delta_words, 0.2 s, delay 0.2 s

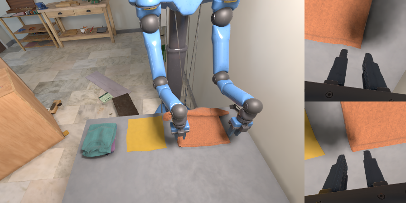R 113 750 403, 9 99 -4, 99 -9 7, 32. L 417 749 416, -8 100 -6, 99 9 6, 30. Base. Camera 1643, -5 73 68, 100 6 0

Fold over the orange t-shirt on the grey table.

R down 36 L down 36 B500500500
